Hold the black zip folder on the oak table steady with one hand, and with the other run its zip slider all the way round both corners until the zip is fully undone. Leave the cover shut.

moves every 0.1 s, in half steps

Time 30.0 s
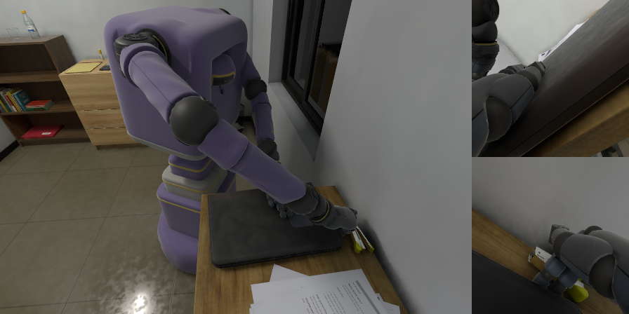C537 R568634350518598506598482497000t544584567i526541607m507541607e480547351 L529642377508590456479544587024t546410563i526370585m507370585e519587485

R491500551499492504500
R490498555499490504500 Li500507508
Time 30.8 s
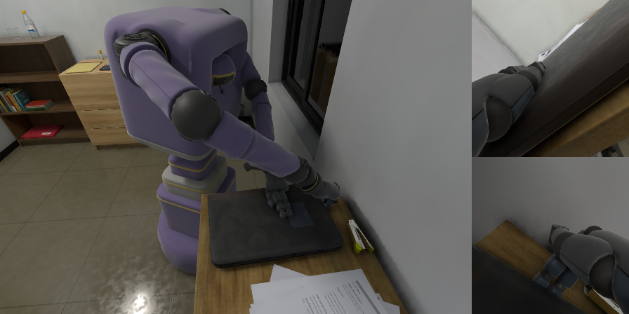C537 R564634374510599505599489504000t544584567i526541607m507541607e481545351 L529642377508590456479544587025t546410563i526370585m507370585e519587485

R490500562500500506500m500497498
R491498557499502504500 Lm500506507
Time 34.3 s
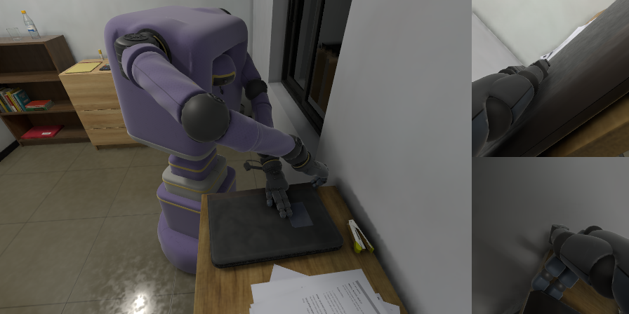C537 R562632393505600503600495503000t544584567i526540606m507540606e484547354 L530640376508589455479545587022t552412563i526374589m507374589e519588486

R501458502501502502500 L500474506i500499498
R498450501 L499466511i500496496m500496496
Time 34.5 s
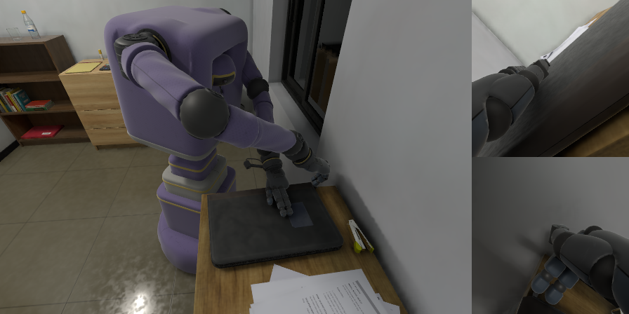C537 R562628393505600504600495503000t544584567i526539606m507539606e484544353 L530638376508589456479545587021t551412563i526375590m507375590e521587487

R494444495500506500500i500502501m500501501 L503458518i500496495m500496495
R489440491500512500500i500502501 L506454525
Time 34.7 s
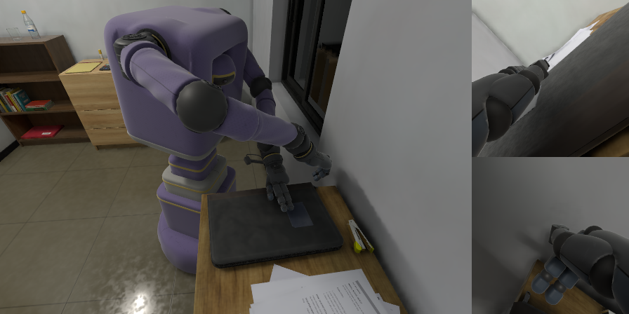C537 R562622392505600504600495501000t544584567i526539606m507539606e483540352 L530634378508590456479544587025t551412564i526372587m507372587e525586490

R485438486500518500500 L508454531
R482438483500522500500m500501500 L507456537i500499498m500499498
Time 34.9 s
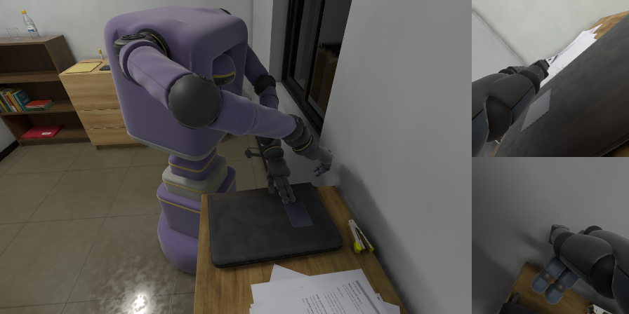C537 R560615390505600503600495495000t544584567i526540606m507540606e481536350 L531629381508590456479544587026t551412563i526370585m507370585e529585494

R481450481500522500500 L507462536
R484462482500520500500 L507468529
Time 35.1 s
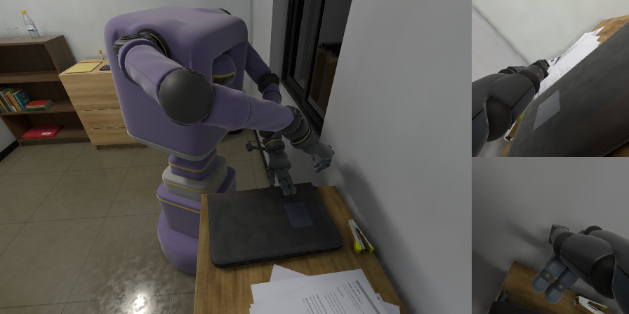C537 R559610388506600503599495486000t544584567i526541606m507541606e478534348 L532625385508590456479544587026t551412563i526370584m507370584e533585498

R488474487500514500500 L505478522
R491482492500510500500 L503484516
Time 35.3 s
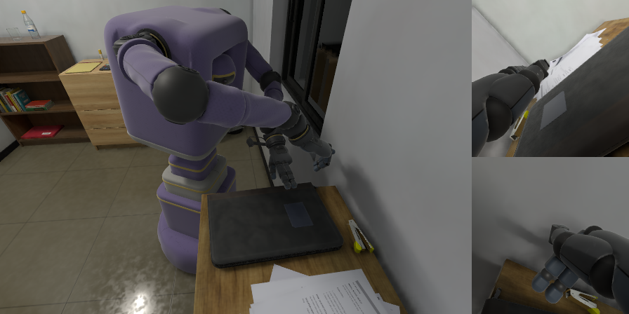C537 R557607386506600503598495480000t544584567i526541606m507541606e476533347 L532623387508590456479544587027t551412563i526370584m507370584e535584500

R495490497
hold
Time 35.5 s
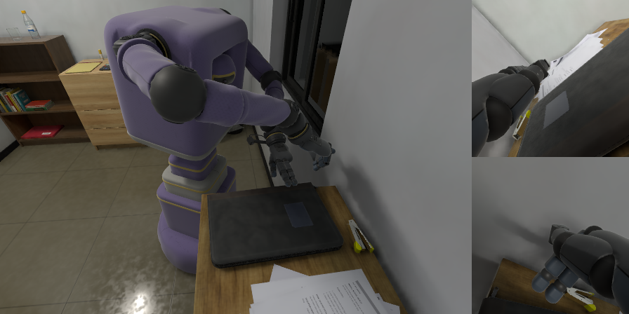C537 R557606386506600503598495478000t544584567i526541606m507541606e476532347 L533622388508590456479544587027t551412563i526370584m507370584e536584501

L499498503
R499498503
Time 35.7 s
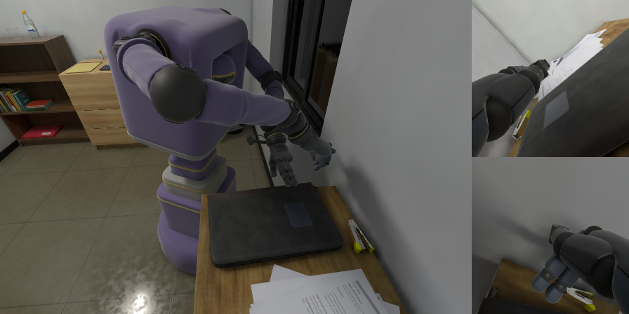C537 R557606385506600503597495478000t544584567i526541606m507541606e476532347 L533622388508590456479544587027t551412563i526370584m507370584e536584501

hold
hold
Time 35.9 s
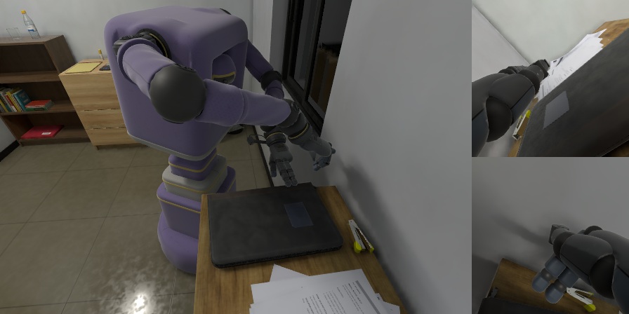C537 R557606385506600503597495478000t544584567i526541606m507541606e476532347 L533622388508590456479544587027t551412563i526370584m507370584e536584501

hold
hold
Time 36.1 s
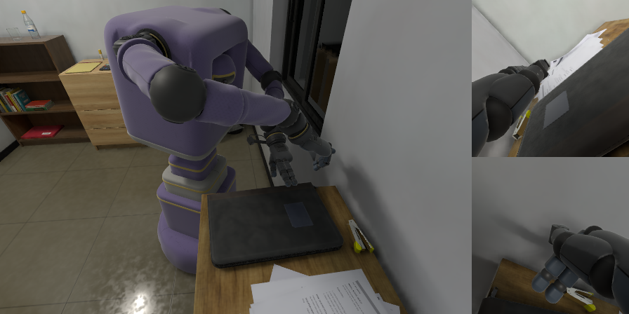C537 R557606385506600503598495478000t544584567i526541606m507541606e476532347 L533622388508590456479544587027t551412563i526370584m507370584e536584501

hold
hold
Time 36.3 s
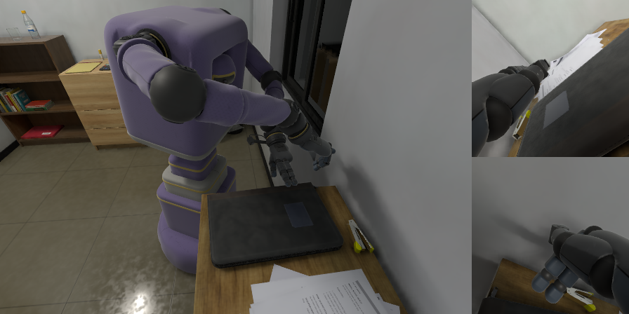C537 R557606386506600503598495478000t544584567i526541606m507541606e476532347 L533622388508590456479544587027t551412563i526370584m507370584e536584501

done
